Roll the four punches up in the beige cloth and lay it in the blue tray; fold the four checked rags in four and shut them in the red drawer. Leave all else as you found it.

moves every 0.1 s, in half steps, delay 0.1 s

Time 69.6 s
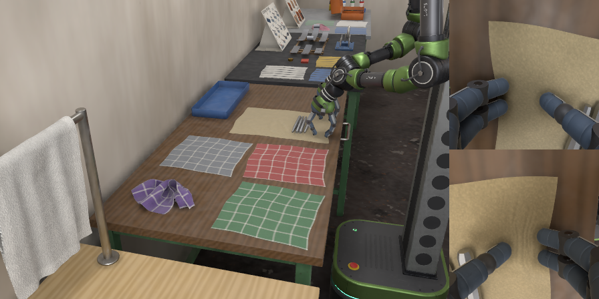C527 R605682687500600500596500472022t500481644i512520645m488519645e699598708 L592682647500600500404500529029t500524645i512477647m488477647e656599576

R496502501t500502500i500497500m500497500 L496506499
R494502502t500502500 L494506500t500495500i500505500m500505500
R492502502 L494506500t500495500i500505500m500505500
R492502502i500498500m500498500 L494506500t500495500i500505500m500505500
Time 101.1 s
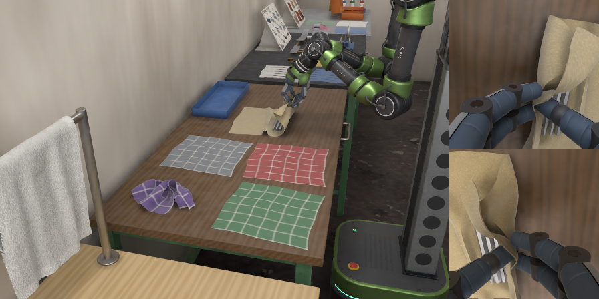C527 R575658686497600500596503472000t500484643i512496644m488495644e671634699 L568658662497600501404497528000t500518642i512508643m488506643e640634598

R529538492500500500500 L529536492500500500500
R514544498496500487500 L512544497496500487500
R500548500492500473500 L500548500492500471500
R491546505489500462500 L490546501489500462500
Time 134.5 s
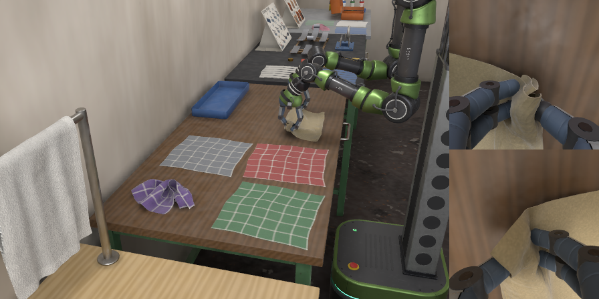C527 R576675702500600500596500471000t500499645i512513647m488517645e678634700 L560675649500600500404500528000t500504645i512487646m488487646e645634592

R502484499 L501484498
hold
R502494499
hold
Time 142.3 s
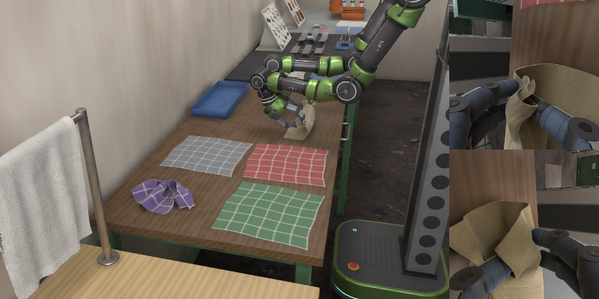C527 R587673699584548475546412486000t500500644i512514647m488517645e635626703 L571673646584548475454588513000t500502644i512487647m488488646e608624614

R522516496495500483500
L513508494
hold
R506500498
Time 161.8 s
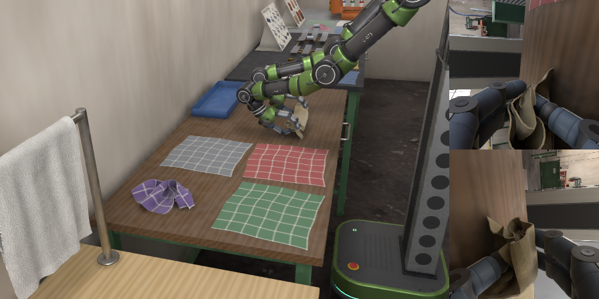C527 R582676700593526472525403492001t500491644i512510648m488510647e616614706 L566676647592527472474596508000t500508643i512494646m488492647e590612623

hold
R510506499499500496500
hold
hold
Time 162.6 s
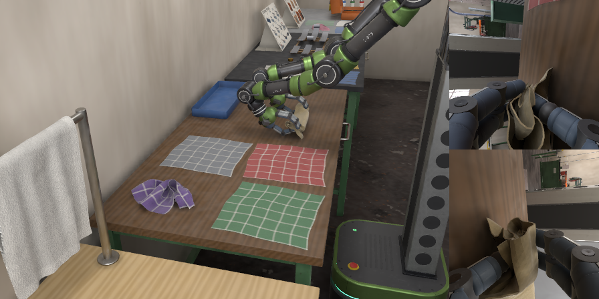C527 R583676700592527472526404492001t500492644i512510648m488510647e617615706 L566676647592528472473596508000t500508643i512493646m488492647e591612622

R520506496502500506500 L523506492501500504500
R526504495503500510500 L528506490502500508500
R529504492504500513500 L530506489503500512500
R529502492504500515500 L530504489503500512500
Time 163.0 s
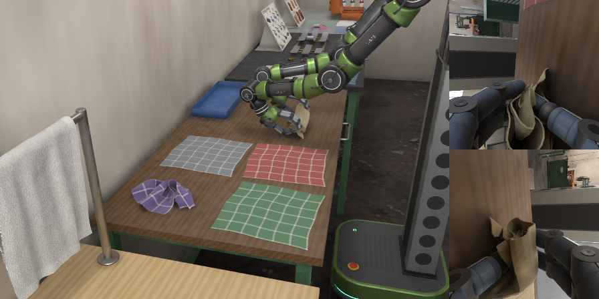C527 R584677700591533473531405491001t500492644i512510648m488510647e621618705 L568677647590533473468594510000t500508643i512493646m488492647e595616620

R523500493504500513500 L524502491503500512500
R517498495503500512500 L519500493503500510500
R512498497 L513500496
L508498498
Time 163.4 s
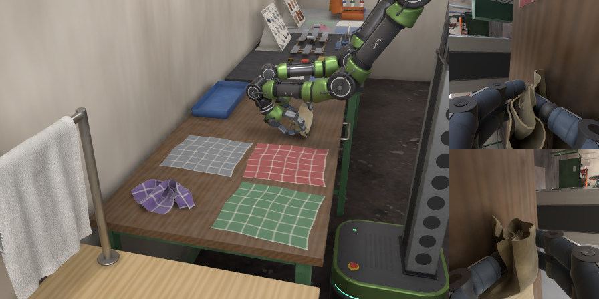C527 R587678699588540474538408489001t500492644i512510648m488510647e629623704 L571678646588540474461592512000t500508643i512493646m488492647e603622616

hold
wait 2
Rt500528483m500475486 L504500499
Rt500521488i500479488m500482490 Lt500482490i500517491m500518490
Rt500504497i500495495m500496496 Lt500498498i500501497m500503496
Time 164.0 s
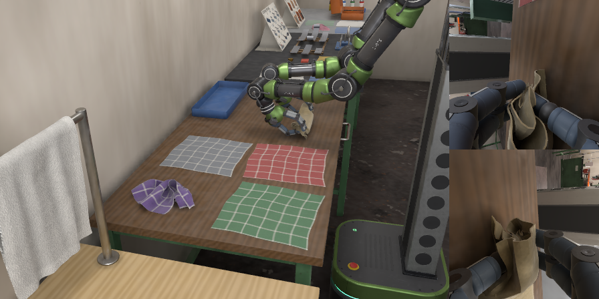C527 R588678699588541474539409488001t500492644i512510648m488510647e631624703 L572678646588541474461591512000t500508643i512493646m488492647e604622616

Rt500491501i500507498m500508499 Lt500510502i500490500m500491499
Rt500488502i500509499m500510500 Lt500513503i500487501m500489500
R502500499t500487502i500510500m500511501 Lt500514503i500487501m500489500
Rt500489501i500506500m500506500 Lt500513502i500493500
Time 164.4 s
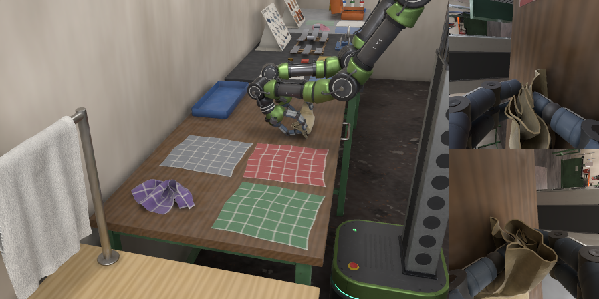C527 R588677699588541474539409488011t500486645i512514646m488514646e631624703 L572677646587541474461591512009t500513644i512486646m488486646e604622616

Ri500502500m500502500 Lt500511502i500498500m500498500
Rt500493500m500499500 Lt500510501i500501500
hold
Lm500501500
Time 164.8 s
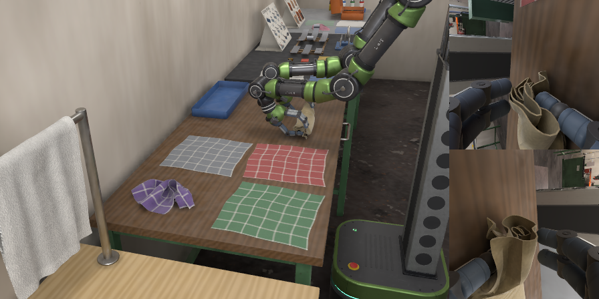C527 R588677699587542474540409488023t500480645i512520646m488520646e631624703 L573677645587542474460591512023t500520646i512480646m488480646e604622616

hold
Rt500494501
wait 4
R491504507499500498500 L489504499499500498500
R482502511501500502500 L479502498500500500500
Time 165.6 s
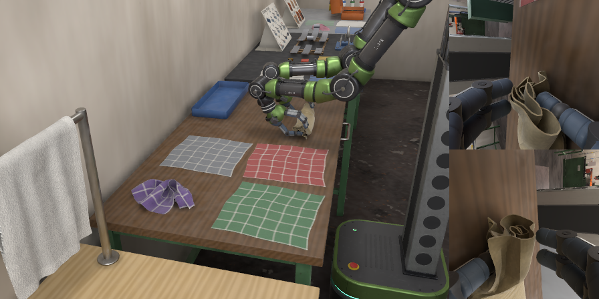C527 R588677699587542474540409488023t500479646i512520646m488519647e631624703 L572677645587542474460591512022t500520646i512481647m488481646e604623616

R472498520501500504500 L464500498501500504500
R465494524502500508500 L456496498502500508500
R464490527503500510500t500497500 L454490499503500510500t500504500
R465486524503500512500 L458486497503500510500t500502500
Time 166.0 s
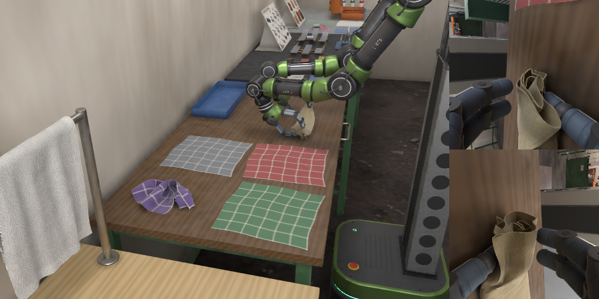C527 R585677701586544474542410488026t500476646i512520646m488519647e629623704 L568677645586544474457590513026t500524646i512481647m488481646e602621616

R478486517t500501500 L470486498502498508500t500498500
Rt500502500 Lt500495499
Rt500504499 Lt500494499
Rt500504499
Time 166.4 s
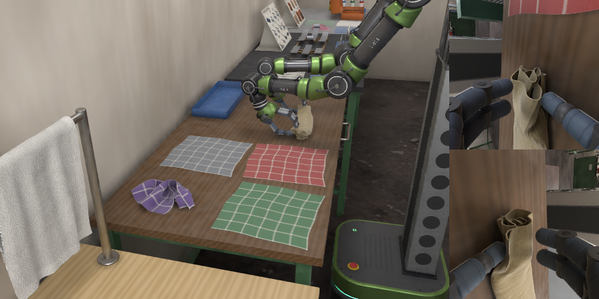C527 R580676704584548475547413487027t500475646i512520646m488519647e627622705 L563676645584548475454588514026t500525646i512481647m488481646e600620616

Rt500505499 Lt500498500
hold
Rt500500499i500503500m500504500 Lt500503500i500497500m500497500
R496492501504500507500t500489500i500512500m500512500 L498492501502500508500t500511500i500488500m500488500
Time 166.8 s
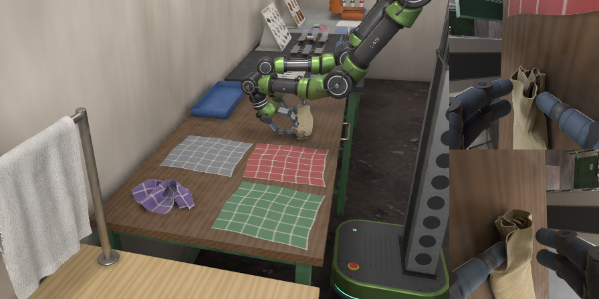C527 R580675704584549475547413487024t500478646i512520646m488519647e627621705 L562675645584549476453587514023t500521645i512481647m488481646e600620616

R491484505507500517500t500478499i500520500m500520500 L490484503505500519500t500520500i500480500m500480500
R485474504509500531500t500467498i500526500m500526500 L485474504509500531500t500525500i500474500m500474500
R485466504511500538500t500470497 L485466506511500538500
R487460504513500544500t500477497 L487460506512500542500
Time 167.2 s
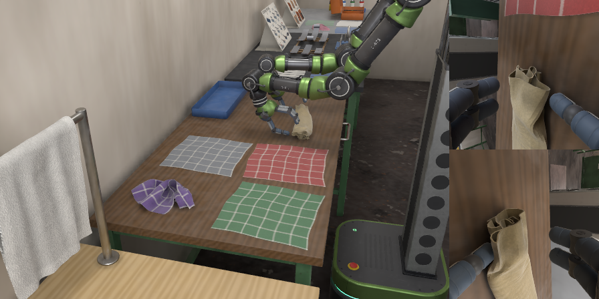C527 R578674705580555476552416484060t500459645i512536647m488536647e629623705 L561674646580555477447583515056t500538646i512464647m488464647e602621615

R488458503515500546500t500487498 L489458505513500544500t500505500
R490464501515500546500t500494499 L493464504513500546500t500502500
R496470499513500546500t500499500 L497472503513500546500
R501480498513500546500t500503501 L505480503513500546500
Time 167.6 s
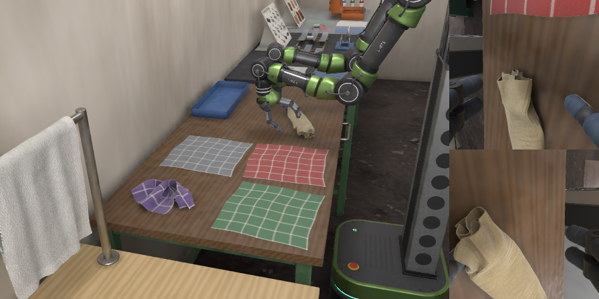C527 R576669705565573481570432479093t500438643i512548647m488548647e637627703 L558669647565573481429568520079t500549645i512453647m488452646e610626612

R507486496514500548500t500506502 L511486501513500546500
R514490492516500548500t500508502 L519490501513502546500
R520492488516502548500t500508502 L523494500514500548500
R525494487514502548500t500508501 L529496498514500548500
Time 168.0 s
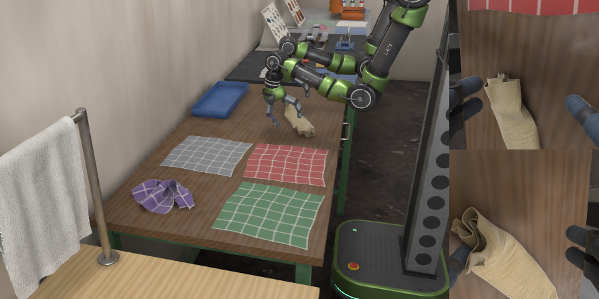C527 R575667705545588486585453475088t500443644i512548647m488548647e649631701 L558667647545588487415547524079t500549645i512452647m488452646e620630607

R529494484514500548500t500507501 L534496496514500548500
R534496482513500546500t500505500 L540496495513500546500
R540496480513500546500 L545496496515500546500
R540496480512500542500t500502500 L544498494513500540500
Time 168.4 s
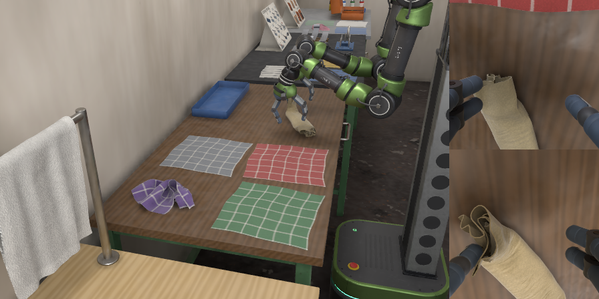C527 R579666703522597493593477473080t500451646i512548647m488548647e665634700 L562666647521597493406523527079t500549645i512452647m488452646e635633599

R537496483510500535500 L540498495512500534500
R526498489507500523500t500499500 L528498496507500523500
R515500494504500513500
hold
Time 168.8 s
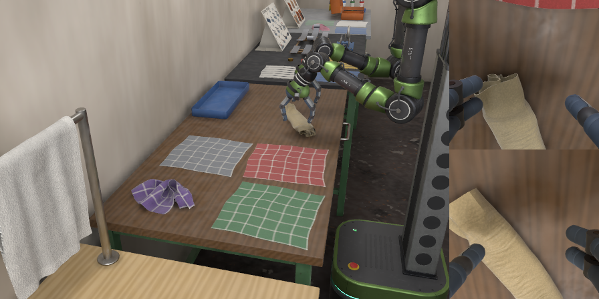C527 R584666700502600499596497472078t500453646i512548647m488548647e682634700 L568666647502600499404502528079t500549645i512452647m488452646e648634590

R502500499
hold
hold
hold
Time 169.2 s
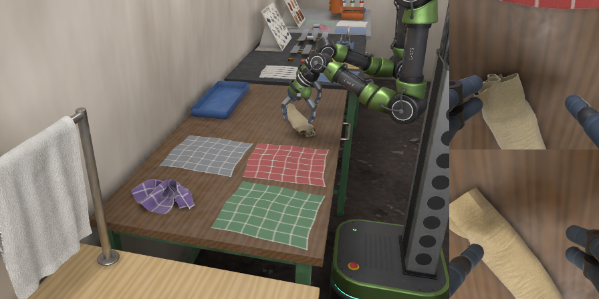C527 R584666700500600500596500472080t500451646i512548647m488548647e684633700 L568666647500600500404500528079t500549645i512452647m488452646e649634589

B504495500
B512484499
B522470499
B529460499
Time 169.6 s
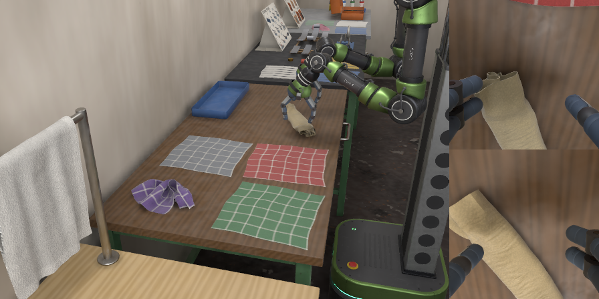C527 R584665702499600500596501472080t500451646i512548647m488548647e683633703 L568666648500600500404500528079t500549645i512452647m488452646e648634592

B533454498
B533453498
B530458498
B523468499
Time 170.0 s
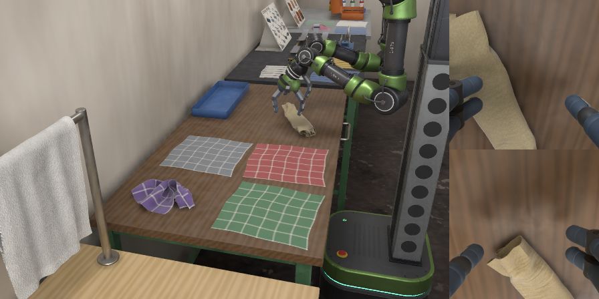C527 R576666725500600499596500471080t500451646i512548647m488548647e676633723 L560666671500600499404500528079t500549645i512452647m488452646e640634612

B514481499
hold
hold
hold
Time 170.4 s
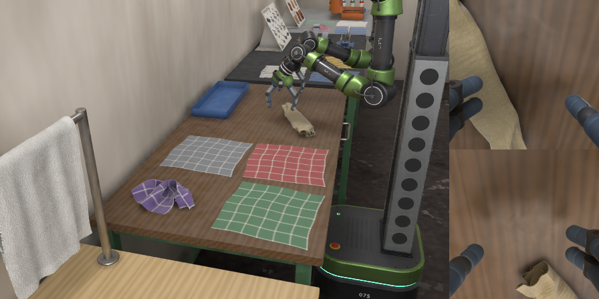C527 R572666736500600499596500471080t500451646i512548647m488548647e672633734 L556666682500600499404500529079t500549645i512452647m488452646e637634623

hold
hold
hold
hold
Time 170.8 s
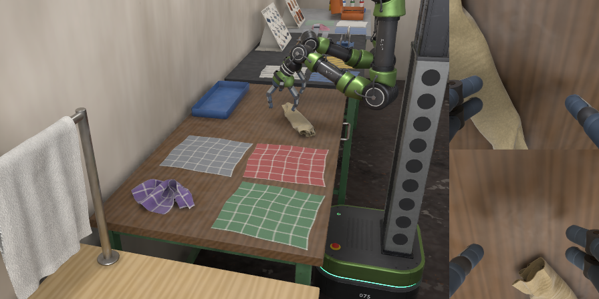C527 R573666734500600500596500471080t500451646i512548647m488548647e672633733 L556666681500600500404500529079t500549645i512452647m488452646e636634622

hold
hold
hold
hold
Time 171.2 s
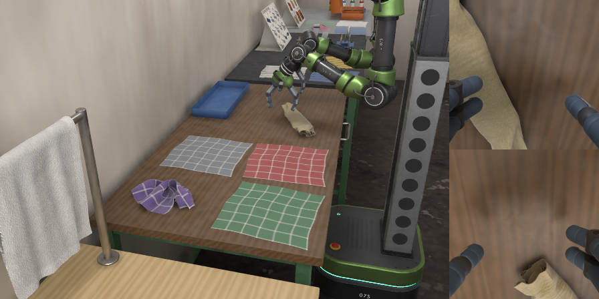C527 R572666735500600500596500471080t500451646i512548647m488548647e672633734 L556666681500600500404500529079t500549645i512452647m488452646e636634623

hold
R500500487500496500500i500499500 L513498486500496500500t500501500i500499500m500499500
R498498471500492500500m500499500 L525498466500494500500
R496498451500484500500 L541500442500488500500
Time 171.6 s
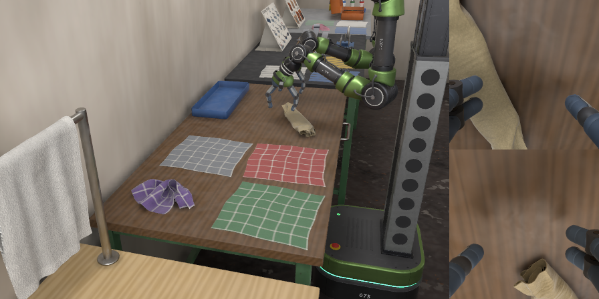C527 R572666734500600500596500471080t500451646i512548647m488548647e672633734 L556666681500600500404500528080t500549645i512452647m488452646e636634623

R494498435500480500500 L555500424500484500500
R492500429500476500500 L561500416500480500500
R491502428500474500500 L563500415500478500500
R492504431500474500500 L561502422500478500500
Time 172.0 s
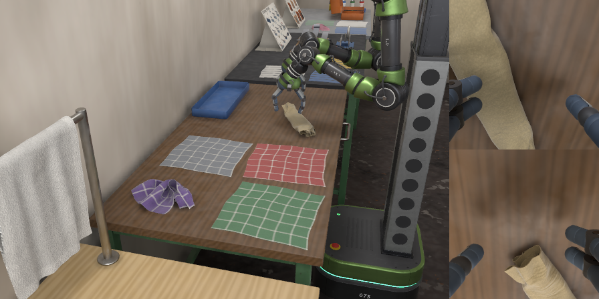C527 R571666726500600500598500480079t500451646i512547647m488547647e671634734 L563666671500600500402500521081t500550645i512452647m488451646e645632616

R494506435500474500500 L560506426500478500500
R495512439500476500500 L559514431500478500500
R496522443500476500500 L558522435500478500500
R496530451498478501500 L549530446500478500500
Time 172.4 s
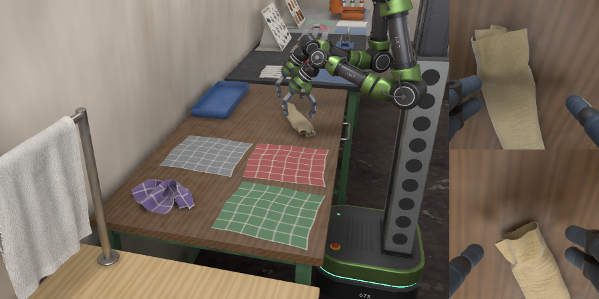C527 R570667716500600500600500493079t500451646i512547647m488547647e668634735 L572667660500600500400500510081t500550645i512452647m488451646e657628607

R498534463498480501500 L538534460498480501500
R500536477498486501500 L524536476498486501500
R501536489 L513536488
R501536498500496500500 L507536496500496500500
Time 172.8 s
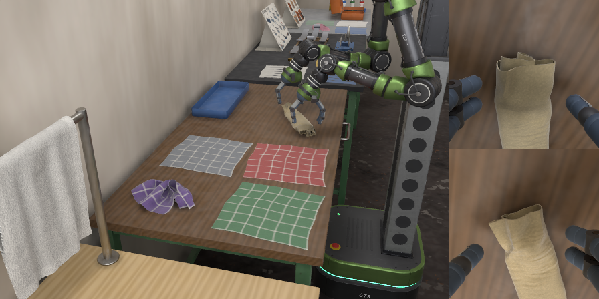C527 R569672709500600500600500504079t500451646i512547647m488547647e667634735 L578672652500600500400500499081t500550645i512452647m488451646e665624602

R502536499 L504536499
R502536499 L502536499
R502536499 L502536499
R500532500 L502530499
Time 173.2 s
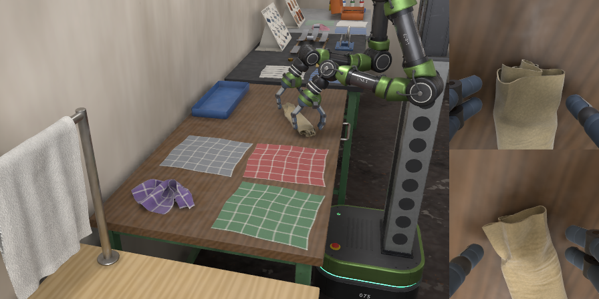C527 R569677709500600500600500506079t500451646i512547647m488547647e668634735 L579677652500600500400500497081t500550645i512452647m488451646e666623601

R500524500 L502524499
R501516502 L500516500
hold
hold
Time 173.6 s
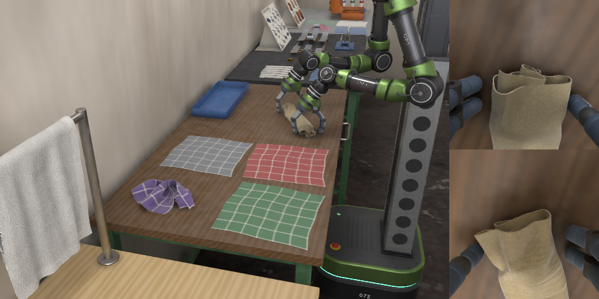C527 R569682709500600500600500506079t500451646i512547647m488547647e669634735 L579682652500600500400500497081t500550645i512452647m488451646e666623601

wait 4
L501498502
hold
hold
hold
Rt500504500i500496500m500496500 Lt500496500i500504500m500505500
Rt500505500i500495500m500495500 Lt500495500i500505500
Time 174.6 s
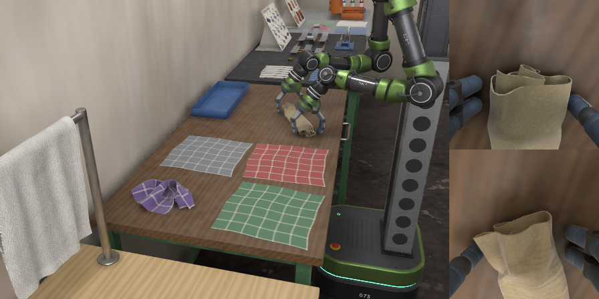C527 R569682709500600500600500506079t500451646i512547647m488547647e669634735 L579682652500600500400500497081t500550645i512452647m488451646e666623601

Ri500495500m500495500 Lt500495500i500505500m500505500
Rt500505500i500495500m500495500 Lt500495500i500505500m500505500
Rt500505500i500495500m500495500 Lt500495500i500505500m500505500
Rt500505500i500495500m500495500 Lt500495500i500505500m500505500
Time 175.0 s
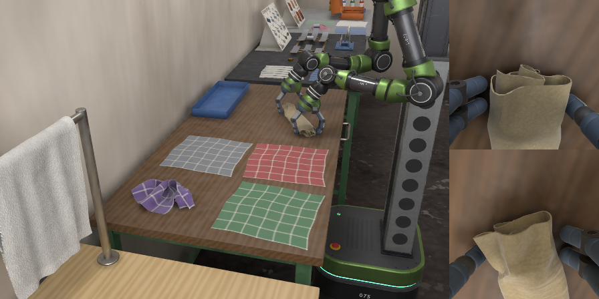C527 R569682709500600500600500506068t500457646i512542647m488542647e669634735 L579682652500600500400500497069t500544645i512457647m488457646e666623601

Rt500505500i500495500m500495500 Lt500495500i500505500m500505500
Rt500505500i500495500m500495500 Lt500495500i500505500m500505500
Rt500505500i500495500m500495500 Lt500495500i500505500m500505500
Rt500505500i500495500m500495500 Lt500495500i500505500m500505500
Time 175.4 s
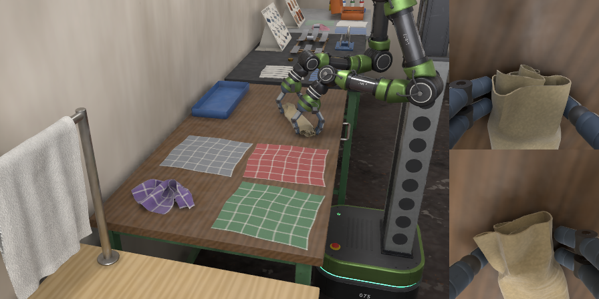C527 R569682709500600500600500506056t500463646i512536647m488536647e669634735 L579682652500600500400500497058t500538645i512463647m488463646e666623601

Rt500505500i500495500m500495500 Lt500495500i500505500m500505500
Rt500505500i500495500m500495500 Lt500495500i500505500m500505500
Rt500505500i500495500m500495500 Lt500495500i500505500m500505500
Rt500505500i500495500m500495500 Lt500495500i500505500m500505500
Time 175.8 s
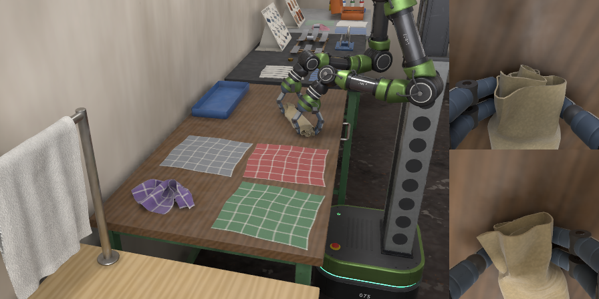C527 R569682709500600500600500506045t500468646i512531647m488531647e669634735 L579682652500600500400500497047t500533646i512468647m488468647e666623601

Rt500505500i500495500m500495500 Lt500495500i500505500m500505500
Rt500506500i500495500m500495500 Lt500495500i500505500m500505500
Rt500506500i500495500m500495500 Lt500495500i500505500m500505500
Rt500506500i500495500m500494500 Lt500495500i500505500m500505500
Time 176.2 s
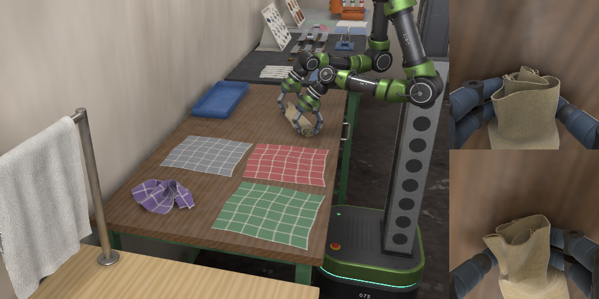C527 R569682709500600500600500506034t500475646i512525647m488526647e669634735 L579682652500600500400500497036t500527646i512474647m488473647e666623601

Rt500506500i500495500m500494500 Lt500495500i500505500m500505500
Rt500506500i500495500m500494500 Lt500495500i500505500m500505500
Rt500506500i500495500m500494500 Lt500495500i500505500m500505500
Rt500506500i500495500m500494500 Lt500495500i500505500m500505500
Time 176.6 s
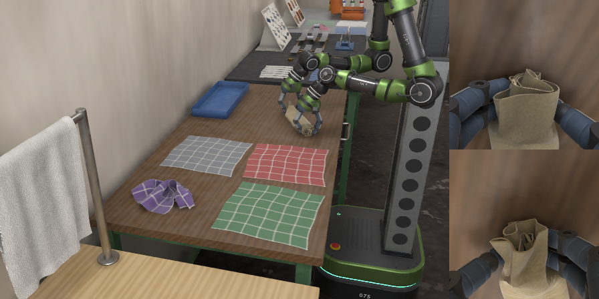C527 R569682709500600500600500506022t500481646i512520647m488521647e669634735 L579682652500600500400500497026t500522646i512479647m488478647e666623601

Rt500506500i500495500m500494500 Lt500495500i500505500m500506500
Rt500506500i500495500m500493499 Lt500495500i500505500m500506500
Rt500506500i500495500m500493499 Lt500494500i500506500m500506500
Rt500506500i500495500m500493499 Lt500494500i500506500m500507500
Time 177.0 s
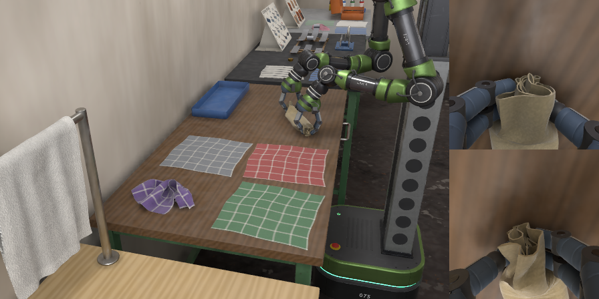C527 R569682709500600500600500506010t500488646i512515647m488516647e669634735 L579682652500600500400500497016t500516646i512484647m488482647e666623601

Rt500506500i500495500m500494500 Lt500494500i500506500m500507499
Rt500506500i500494500m500494500 Lt500494500i500506500m500508499
Rt500507499i500494499m500493499 Lt500493499i500507499m500508499
Rt500503498i500493499m500491498 Lt500497499i500508499m500508499
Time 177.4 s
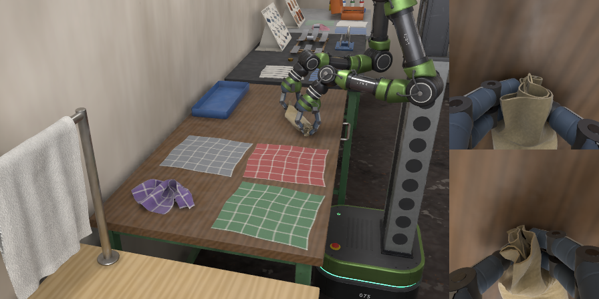C527 R569682709500600500600500506004t500491647i512511648m488513648e669634735 L579682652500600500400500497008t500512647i512488648m488486648e666623601

Rt500503498i500492499m500496498 Li500509499m500508499
Rt500507497i500495498m500494498 Lt500494498i500505498m500506498
Rt500516493i500489495m500488495 L500502500t500484493i500512494m500512494
Rt500527486i500482490m500479491 Lt500473486i500520489m500520490
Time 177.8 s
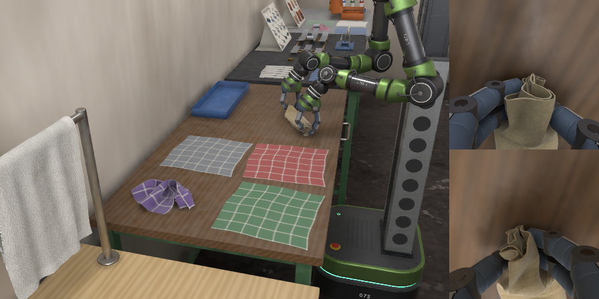C527 R569682709500600500600500506003t500491647i512510648m488512648e669634735 L579682652500600500400500497006t500513647i512490648m488489648e666623601

Rt500534477i500474485m500472485 L500502500t500466479i500527485m500526486
Rt500533478
hold
R500498500m500473486 L502498499
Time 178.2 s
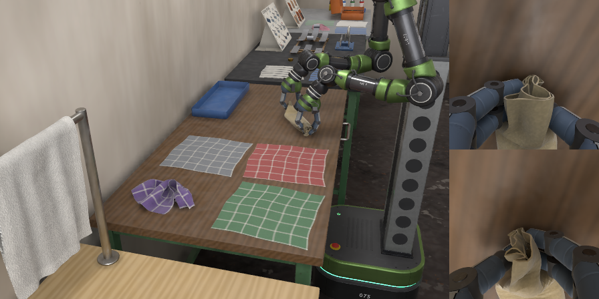C527 R569682709500600500600500506000t500494646i512509647m488511647e669634735 L579682652500600500400500497001t500510646i512491647m488491647e666623601

R500494500 L502494499
R501486498 L500488500
R501478498 L500480500
R501472498 L500474500
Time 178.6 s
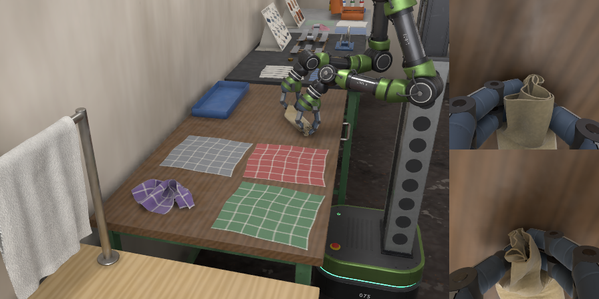C527 R569681709500600500600500506000t500494646i512509647m488511647e669634735 L579681652500600500400500497001t500509646i512491647m488491647e666623601

R501470498 L501470502
R502468499 L501468502
R500466500 L501466502
R497466503500504500500 L495464506
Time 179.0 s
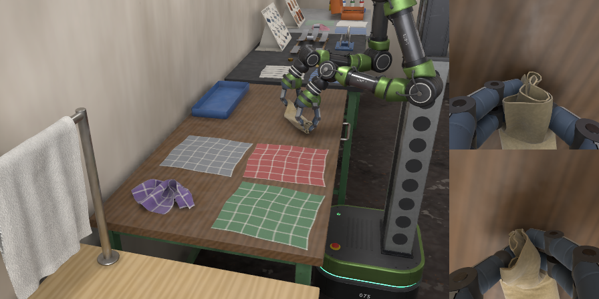C527 R569677709500600500600500506000t500494646i512509647m488511647e668634735 L579677652500600500400500497001t500509646i512491647m488491647e666624601

R494466508500508500500 L488464510500502500500
R487464514500512500500 L478462517
R481464522500514500500 L469464522500502500500i500526486
R478466525500514500500 L466466525500502500500
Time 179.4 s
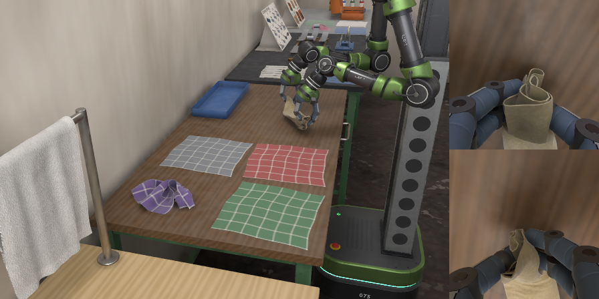C527 R568672710500600500600500501000t500494646i512509647m488511647e666634734 L576671654500600500400500498001t500509646i512491647m488491647e662626604

R478470523500512500500 L466470525
R484478517 L474478518
R493486510 L484486511
hold
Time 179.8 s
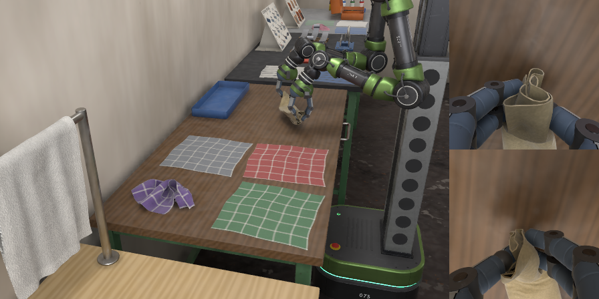C527 R565668713501600500600500496000t500494646i512509647m488511647e663634733 L571668657500600500400500499001t500509646i512491647m488491647e658628607

hold
hold
hold
R495494510499504502500 L492494509501502502500
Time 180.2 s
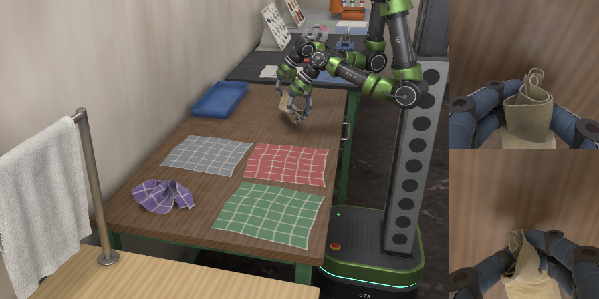C527 R564668713500600501600500496000t500494646i512509647m488511647e663634733 L571668658500600500400500499001t500509646i512491647m488491647e657628608

R485490521 L479490521
R473484537499508502500 L463484536501504504500
R462480549499510504500 L448482549501504504500
R455480559501512504500 L435478556501506504500
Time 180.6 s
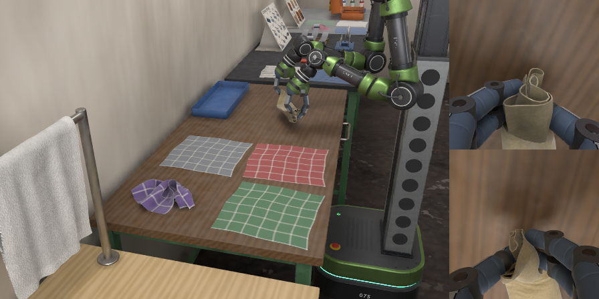C527 R562667717500600500600500494000t500494646i512509647m488511647e662634733 L567667661499600500400499500001t500509646i512491647m488491647e654630610

R451480562501514504500 L430478560501506504500
R451480562501514504500 L430478560501508504500
R451480562501514504500 L430480560
R451480560502514506500 L429480558501506504500
